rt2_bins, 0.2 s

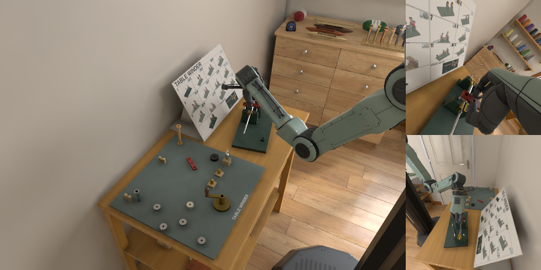R 532 -403 117, -14 -5 -99, 5 -100 4, 4, tips 22 39 129, 24 71 131, 8 54 76, -13 52 67. Base. Camera 332 761 976, 26 -70 -66, -94 -34 -2

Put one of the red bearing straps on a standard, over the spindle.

0 128 128 126 125 125 125 255 128 128 128 128 128 128 128 128 128 128 128 128 128 128 128
